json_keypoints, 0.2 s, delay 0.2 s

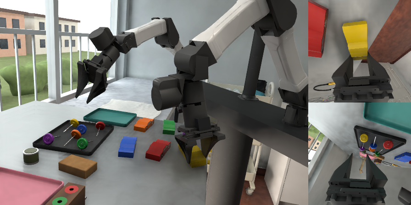R 666 -20 877, 63 47 -61, -73 62 -28, 40. L 432 311 798, -13 29 -95, -97 18 19, 40. Camera 778 763 1090, -41 -87 -27, -91 41 8
{"right": {"points": [590.4, -76.9, 951.1, 688.3, -38.8, 885.7, 644.2, -1.7, 869.0]}, "left": {"points": [447.3, 275.6, 912.1, 402.7, 316.0, 804.0, 460.5, 305.2, 792.8]}}

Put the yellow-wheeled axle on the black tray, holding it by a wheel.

{"right": {"points": [589.5, -77.3, 949.0, 687.1, -39.3, 883.2, 643.0, -2.3, 866.5]}, "left": {"points": [424.9, 267.8, 910.6, 409.0, 313.5, 798.0, 453.9, 292.0, 794.0]}}
